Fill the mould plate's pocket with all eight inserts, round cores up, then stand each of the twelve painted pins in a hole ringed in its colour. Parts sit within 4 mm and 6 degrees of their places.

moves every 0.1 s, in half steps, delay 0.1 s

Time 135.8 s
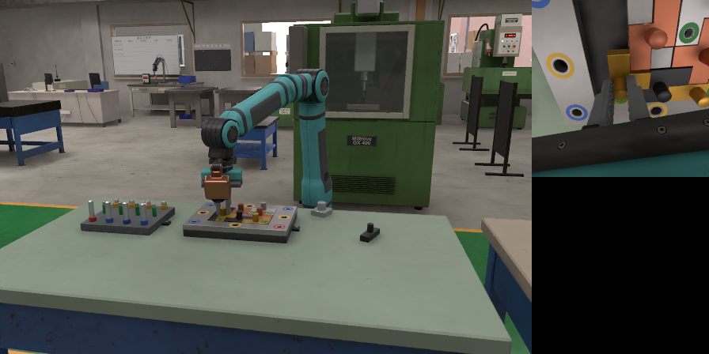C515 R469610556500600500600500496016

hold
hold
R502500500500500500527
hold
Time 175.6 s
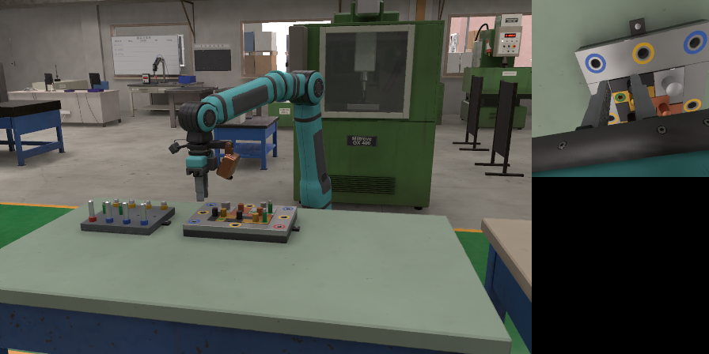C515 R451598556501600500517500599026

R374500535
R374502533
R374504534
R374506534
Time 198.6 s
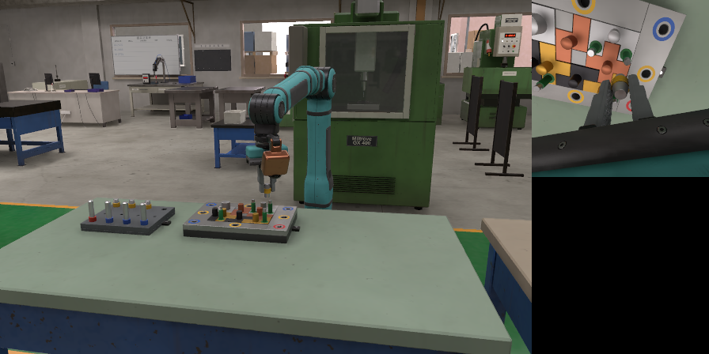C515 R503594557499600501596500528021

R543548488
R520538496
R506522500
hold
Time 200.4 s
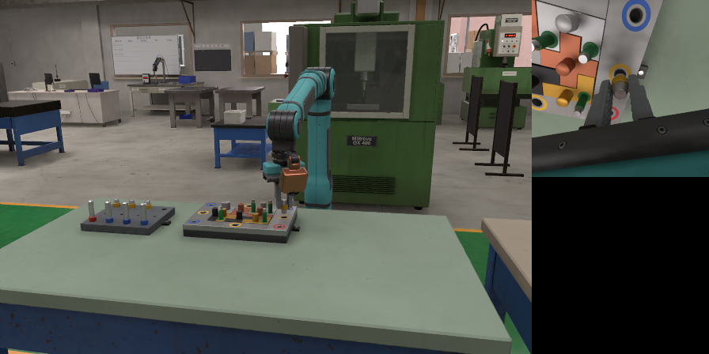C515 R512605554500600500596500528021

R500514500
R499512502
R499512502
R501512502
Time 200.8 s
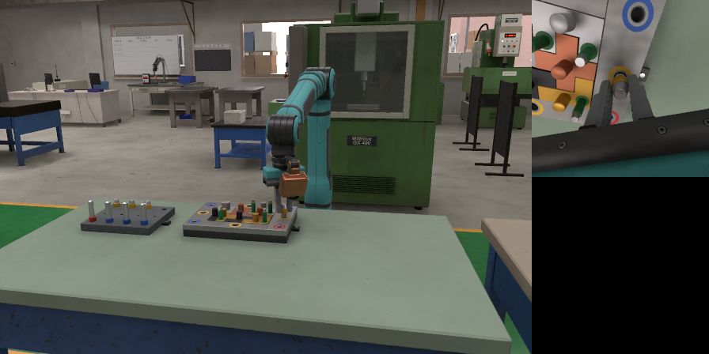C515 R512608554500600500596500528021

R501512502
R501510502
R499508502
hold
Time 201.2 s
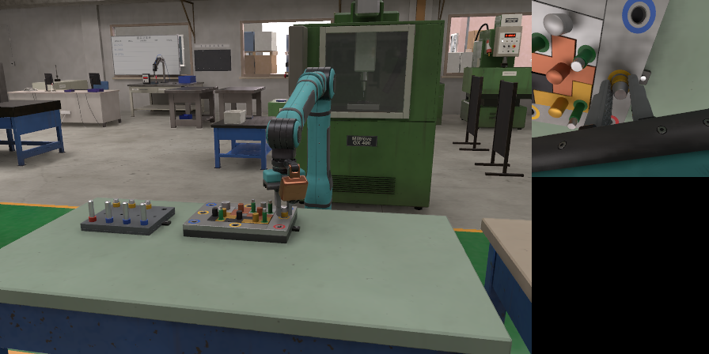C515 R512610554500600500596500528021

hold
hold
R501500502500500500515
hold
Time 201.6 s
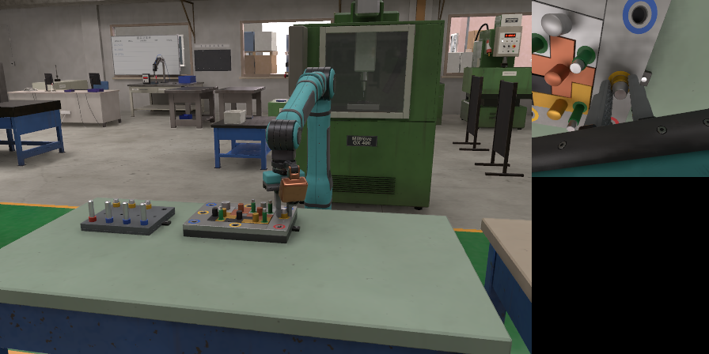C515 R512611554500600500596500528021

hold
hold
R500488500
R500472500
R491448503
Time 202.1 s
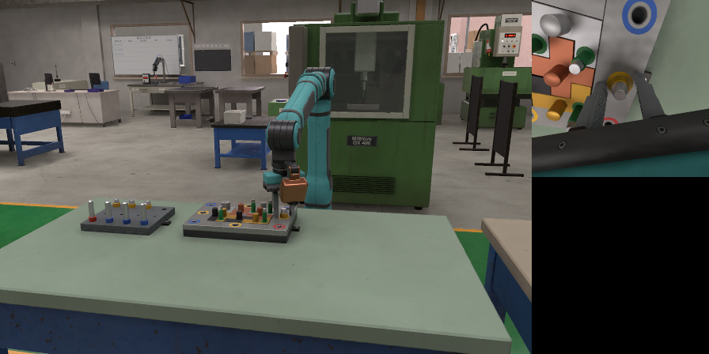C515 R512611554500600500596500528036

R472428510
R444424521
R412434530
R389450536
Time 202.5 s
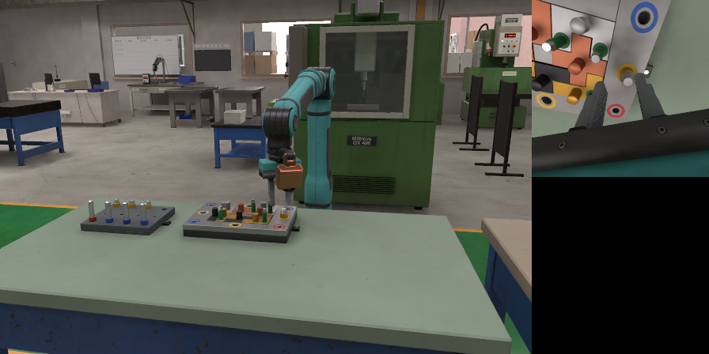C515 R508601555500600500596500528036

R375464540
R371476541
R370484543
R369488540
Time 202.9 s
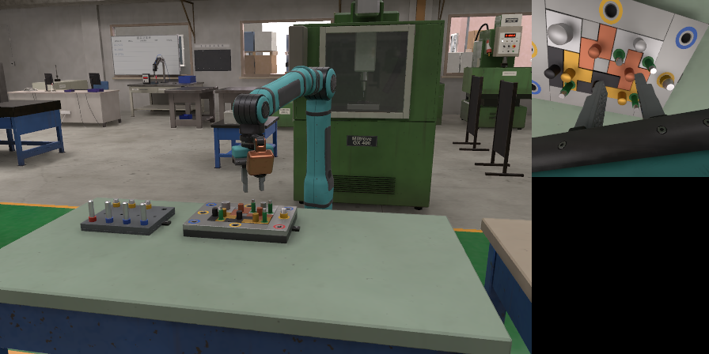C515 R488594562501600500596499528036

R369492540
R369496540
R370500543
R370504543
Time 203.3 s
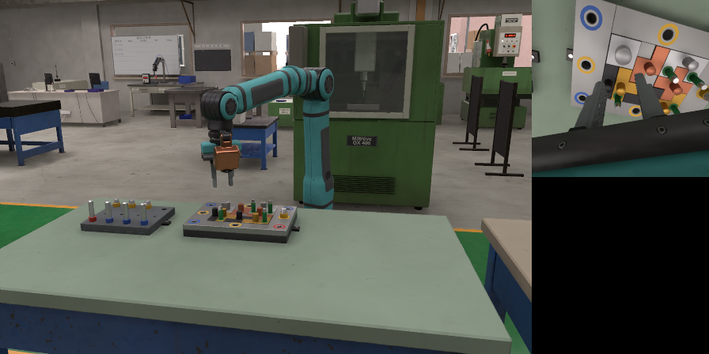C515 R465592568501600500596499528036

R369506542
R369510540
R371514541
R373520541
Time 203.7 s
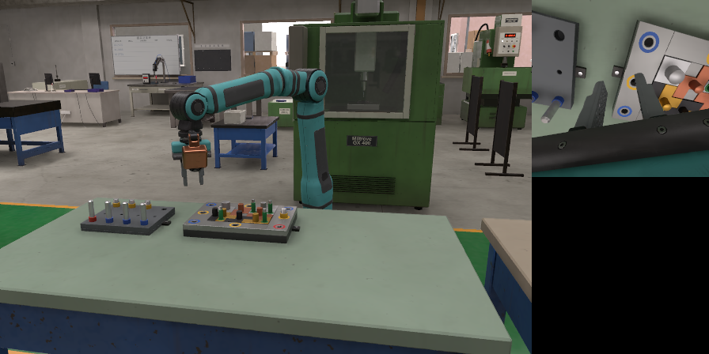C515 R442593576501600500596499528036

R373524542
R376534538
R380546537
R403560532
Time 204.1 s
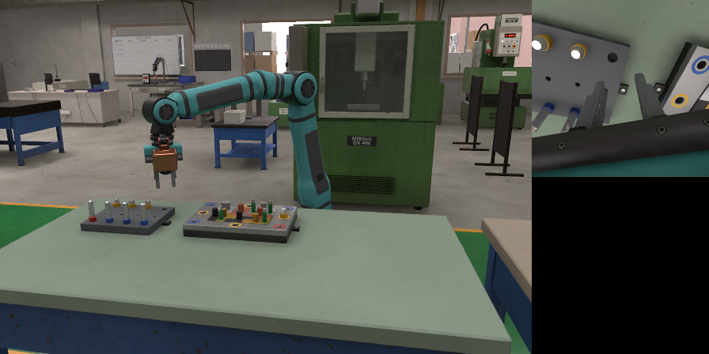C515 R419597583501600500596499528036

R435572522
R469570512
R490558505
R499536502
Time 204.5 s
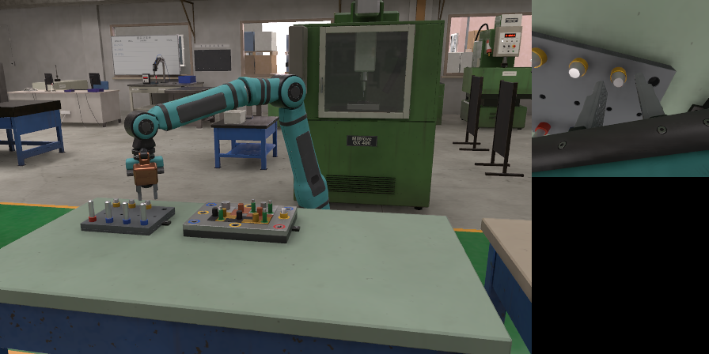C515 R405609587501600500596499528036

R502518501
hold
hold
hold
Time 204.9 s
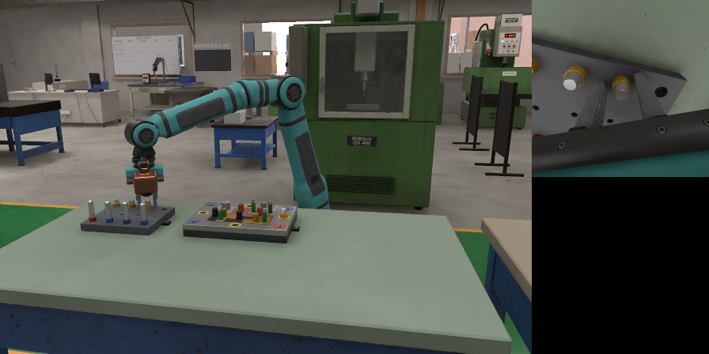C515 R405615587500600500596500528036

hold
hold
R504496499
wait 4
R502496501500500500482
hold
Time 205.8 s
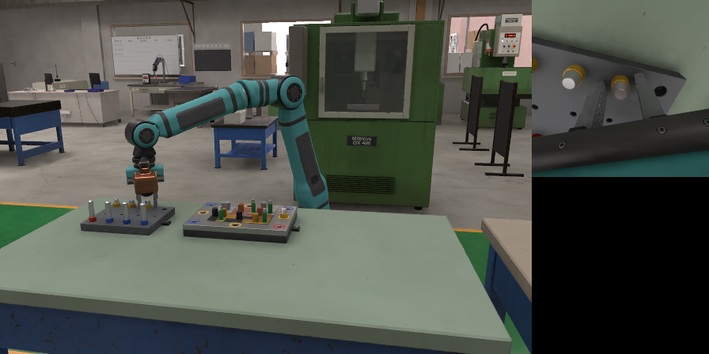C515 R405614587500600500596500528036

hold
hold
R501490502
R501474502
R512454502
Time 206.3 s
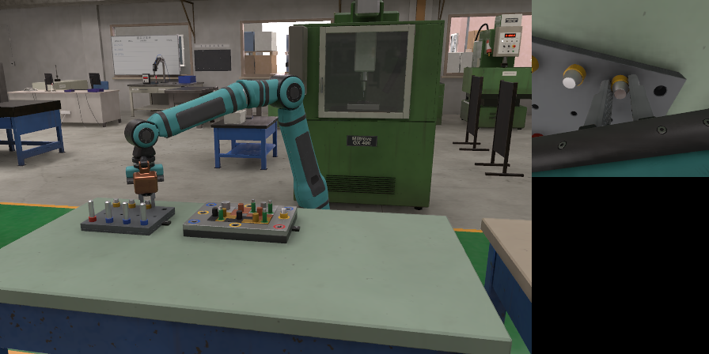C515 R405614587500600500596500528021

R527438500
R556438496
R590454493
R615472493
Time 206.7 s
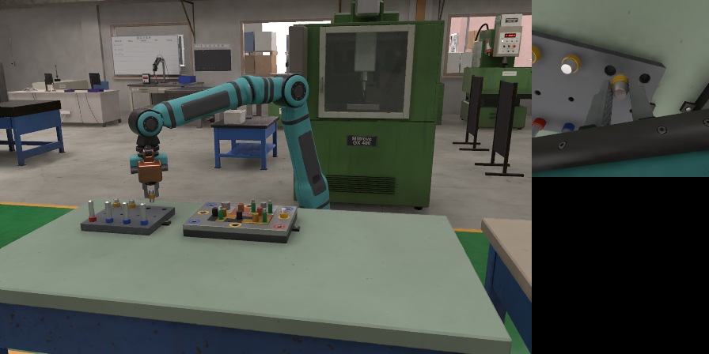C515 R411605586500600500596500528021

R628484492
R629488493
R628492490
R630494491
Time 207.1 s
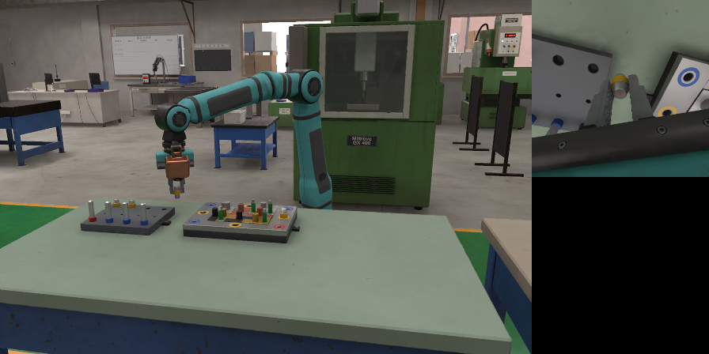C515 R432602585500600501596500528021

R630494491
R630496491
R630496491
R628500490
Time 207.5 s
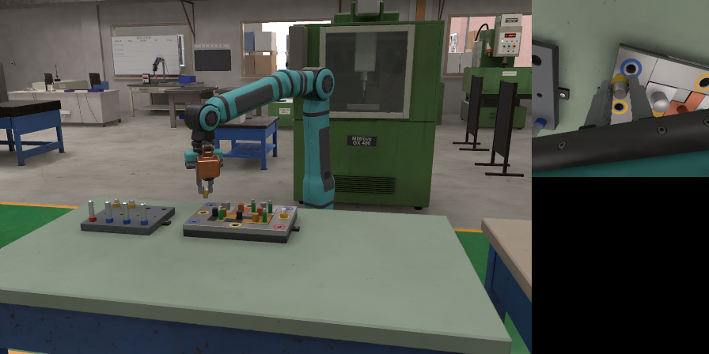C515 R455602583500600501596500528021

R628500490
R619502492
R605504492
R581506495
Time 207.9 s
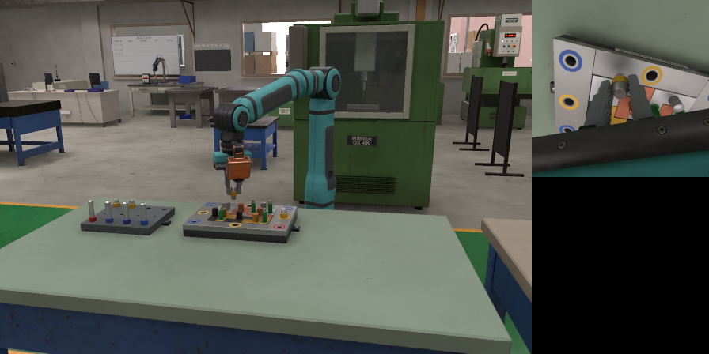C515 R476602581500600501596500529021

R557506496
R536506498
hold
hold
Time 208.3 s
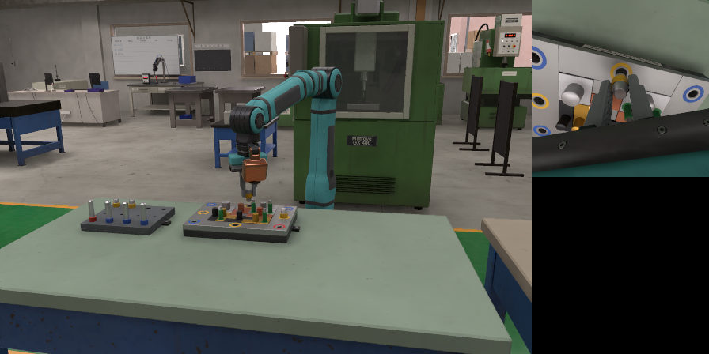C515 R486604580500600500596500528021

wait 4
R499498502
hold
hold
hold
R501502502
R501506502
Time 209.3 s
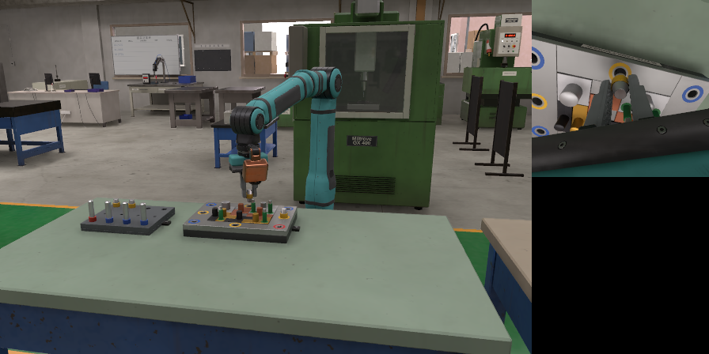C515 R486604580500600500596500528021

R501512502
R499514502
R499514502
R500512500
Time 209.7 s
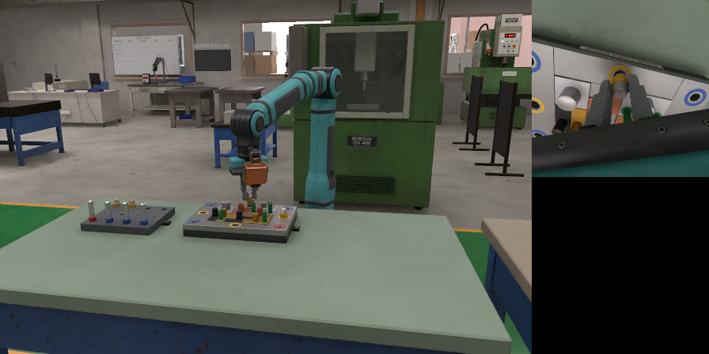C515 R486607580500600501596500528021

R502512501
R502512501
R501512502
R501510502
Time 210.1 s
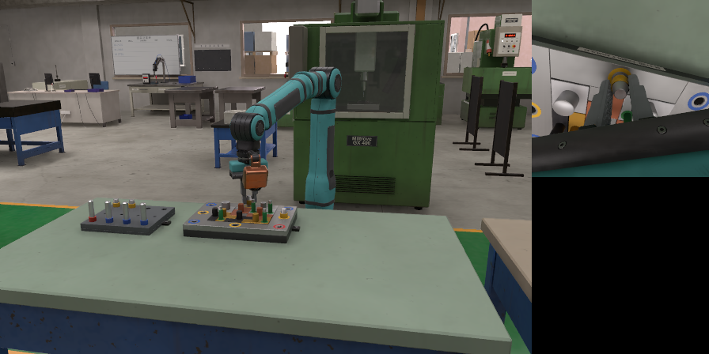C515 R486609580500600500596500528021

R501508502
hold
hold
hold
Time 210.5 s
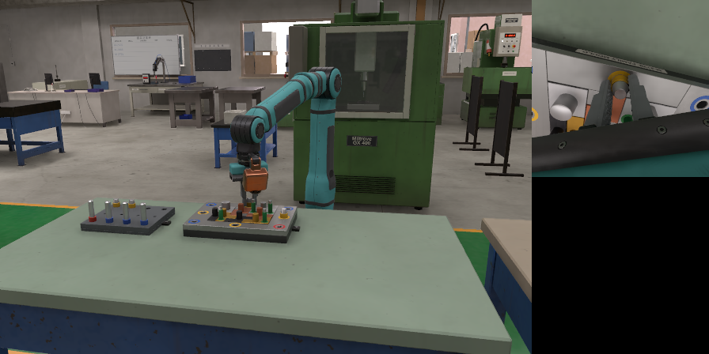C515 R486611580500600500596500528021

R502498501500500500515
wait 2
R499498502
R499496502
R499482502
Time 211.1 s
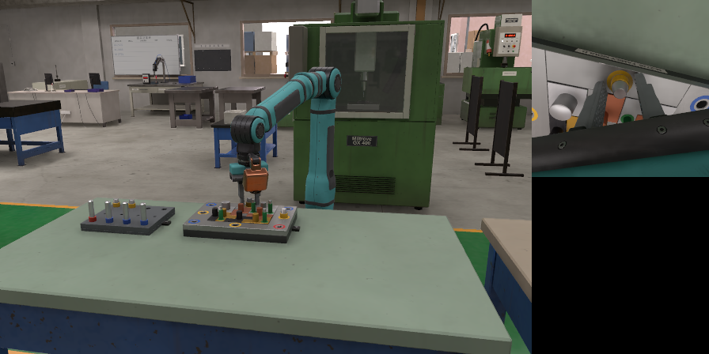C515 R486611580500600501596500528036

R499464502
R489440503
R472428504
R435434508
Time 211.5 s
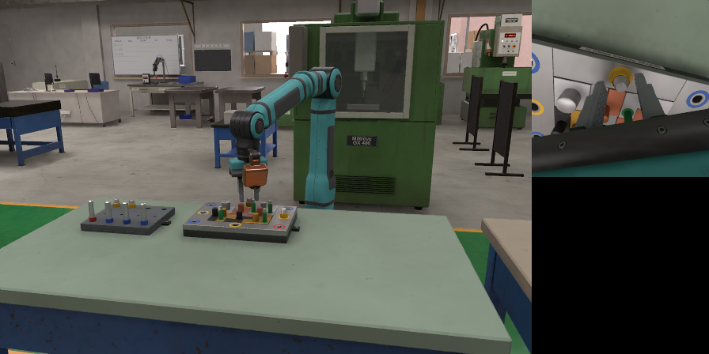C515 R486606580500600500596500528036

R403450511
R381468513
R373480514
R372488516499500502500
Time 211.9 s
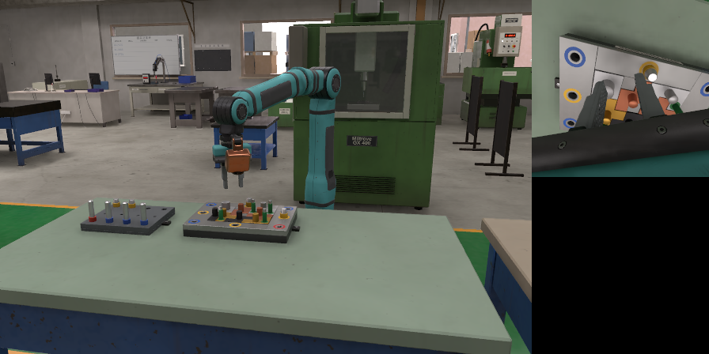C515 R471596581501600500596499528036

R370492516
R370496516
R371500514
R373502514
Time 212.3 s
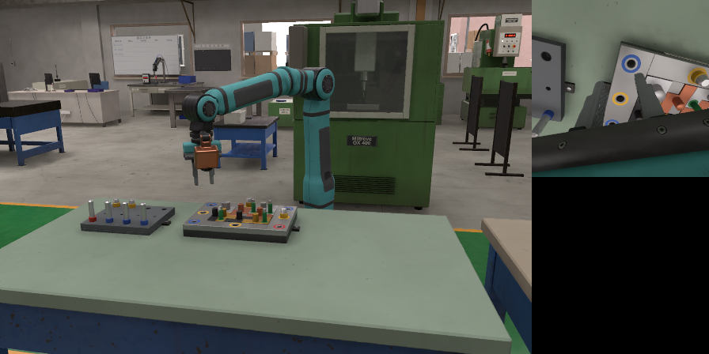C515 R448595584501600500596500528036

R373504514
R373508514
R373512514
R375518515
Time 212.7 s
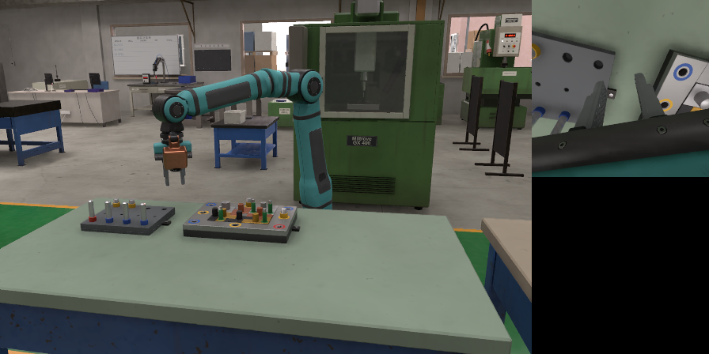C515 R425596586501600500596499528036

R375522513
R380532512
R390544513
R420558510
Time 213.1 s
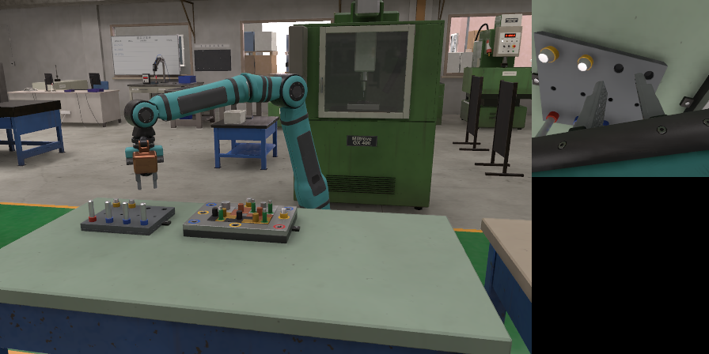C515 R403600588500600500596500528036

R452566507
R482558503
R497542503
R501522502
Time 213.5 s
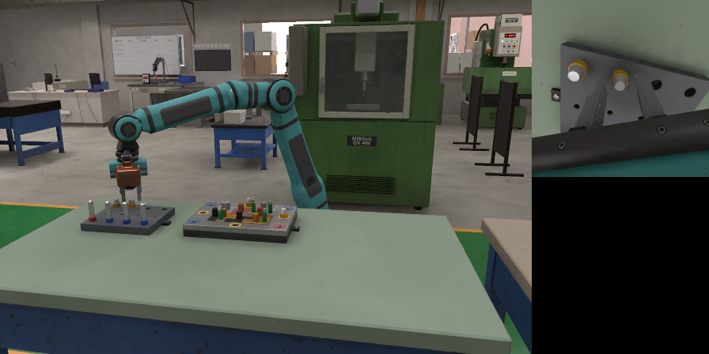C515 R392611589500600500596500528036

hold
hold
R502498501
hold
R502498501500500500482
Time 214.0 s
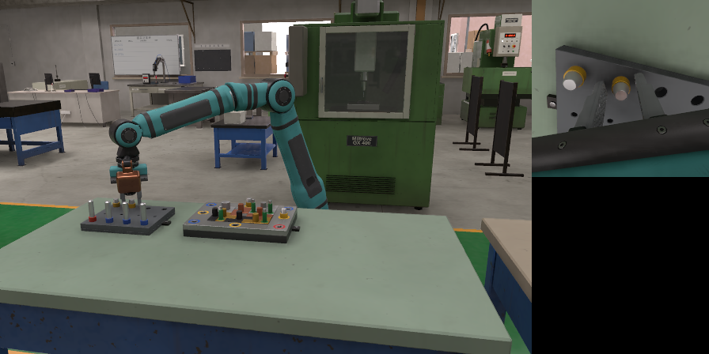C515 R392615590500600500596500528036

hold
hold
R502496501
R504494501
R504480501
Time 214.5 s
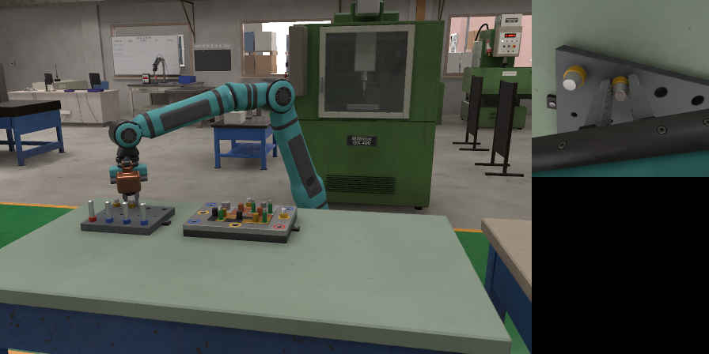C515 R392615589500600500596500528021

R504462499
R517436492
R534418483
R562414466
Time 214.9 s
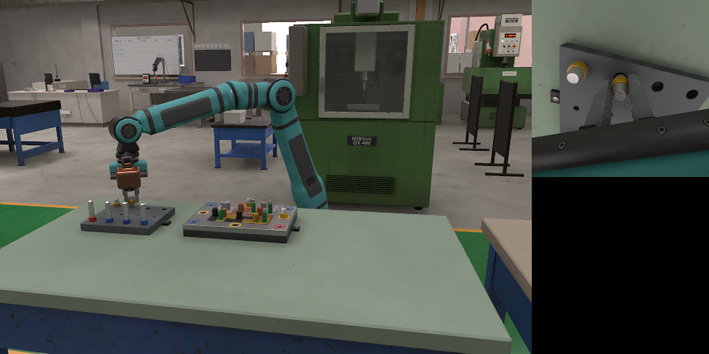C515 R392610589500600500596500528021

R585424454
R603440443
R609454441
R613464438
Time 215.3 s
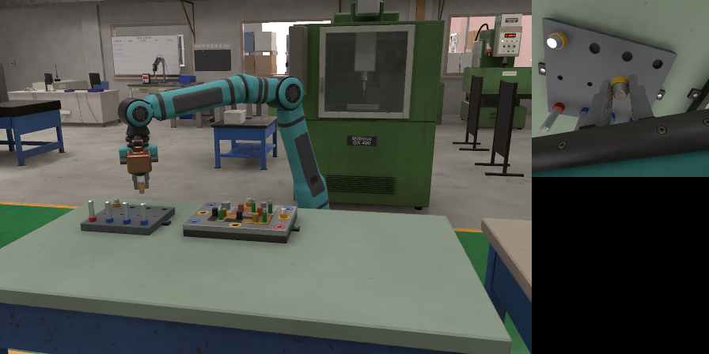C515 R405597582500600500596500528021

R614472438
R615478436
R615484436
R615488436
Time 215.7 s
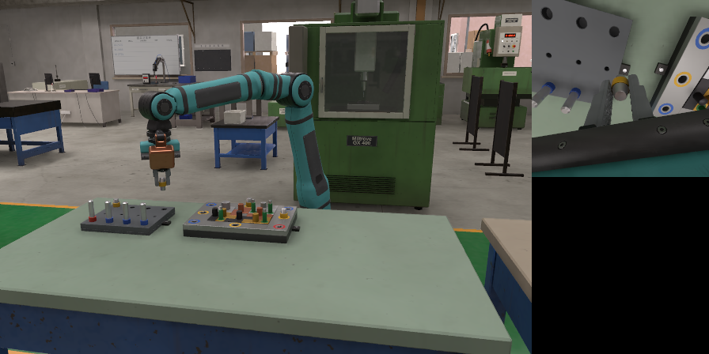C515 R424592571500600500596500528021

R617492437
R617496437
R617500435
R617506435
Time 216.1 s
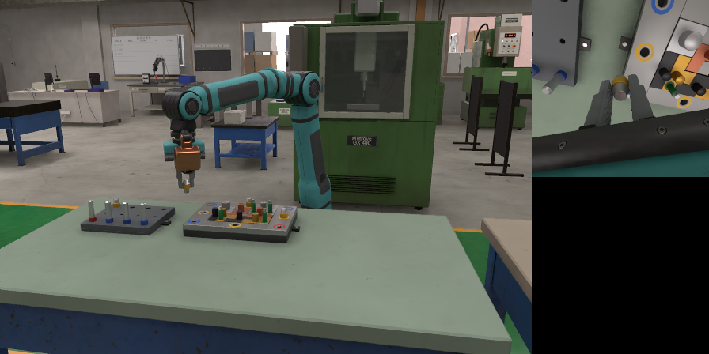C515 R444591559500600500596500528021

R615514436
R612522437
R608530440
R592540450
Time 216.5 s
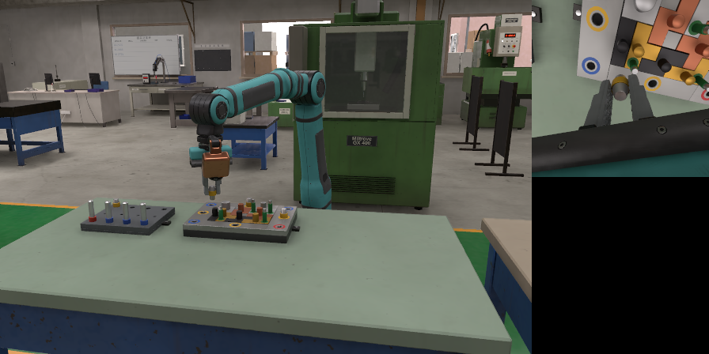C515 R464593548500600500596500528021

R570548462
R540548478
R519538491
R506522500
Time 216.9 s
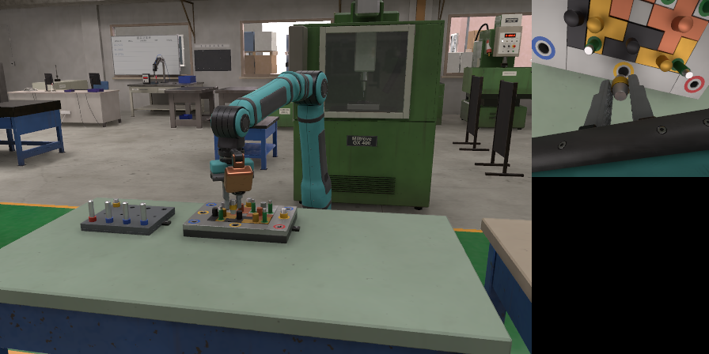C515 R478601540500600500596500528021

R501508502
hold
hold
hold
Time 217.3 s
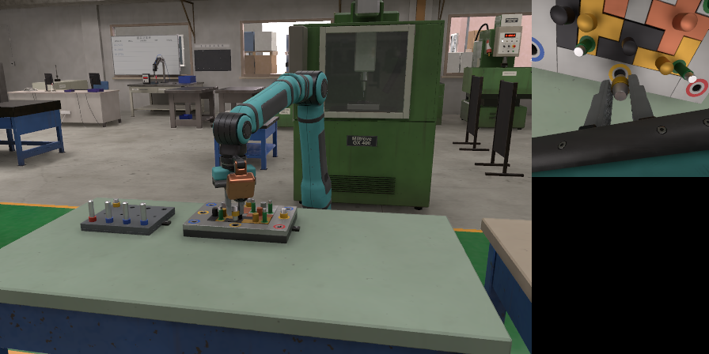C515 R478604540500600500596500528021

R499502502
R499508502
R499514502
R502514501
R502514501
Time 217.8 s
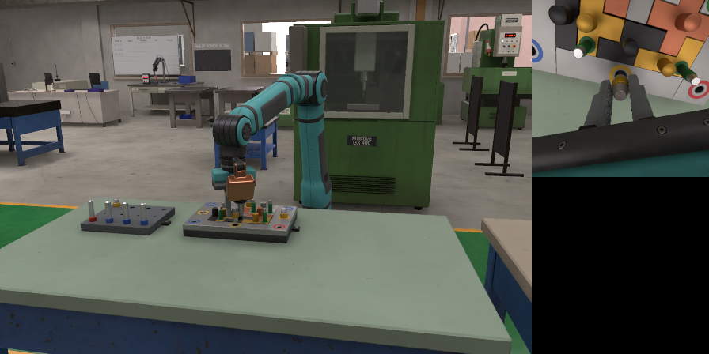C515 R478606540500600500596500528021

R502512501
R501512502
R501510502
R501512502
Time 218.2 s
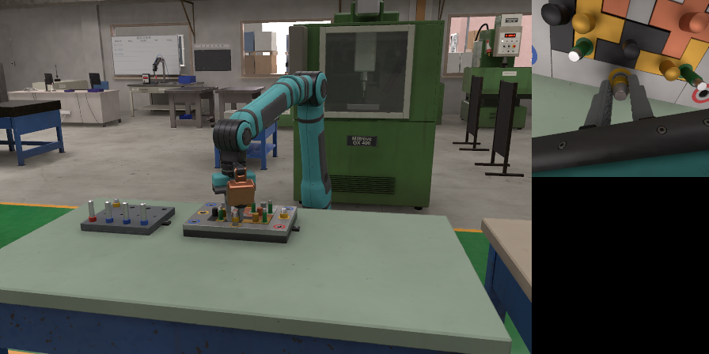C515 R478609540500600500596500528021

R501510502
R501508502
hold
R502500501
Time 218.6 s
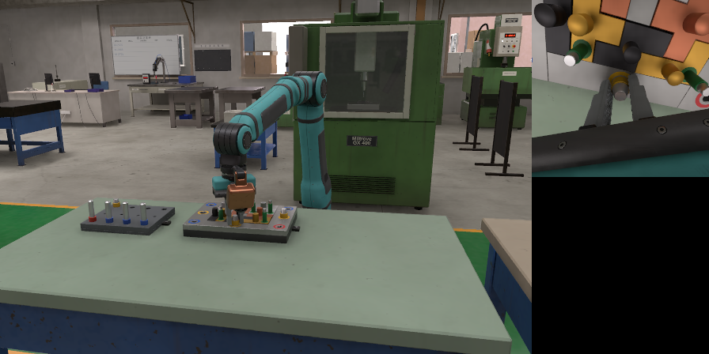C515 R478611540500600500596500528021

hold
hold
R499500502500500500510
hold
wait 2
